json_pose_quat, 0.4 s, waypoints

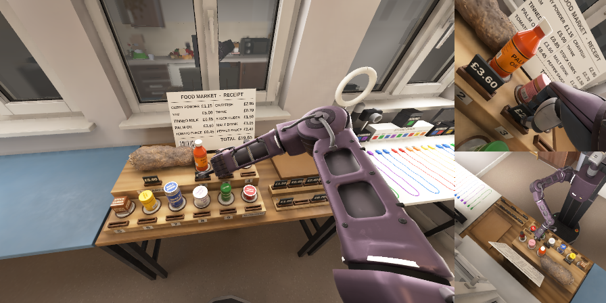R 568 -61 131, 13 -17 -98, 99 -2 13, 3, tips 12 29 105, 20 45 106, 5 46 106, -9 35 47, -18 35 43. Base. Head -8 40. Camera 135 -13 612, 75 -10 -65, -13 -99 0
{"arm": {"position": [0.568, -0.061, 0.131], "rotation": [0.105, 0.714, 0.692, -0.014], "gripper": 0.003, "thumb": [0.012, 0.029, 0.105], "index": [0.020, 0.045, 0.106], "middle": [0.005, 0.046, 0.106], "ring": [-0.009, 0.035, 0.047], "little": [-0.018, 0.035, 0.043]}, "base": [0.000, 0.000, 0.000], "head": [-0.131, 0.706]}

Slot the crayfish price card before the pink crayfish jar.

{"arm": {"position": [0.568, -0.061, 0.166], "gripper": 0.015, "thumb": [0.013, 0.026, 0.105], "index": [0.019, 0.054, 0.106], "middle": [0.005, 0.052, 0.106], "ring": [-0.009, 0.034, 0.052], "little": [-0.018, 0.034, 0.046]}}
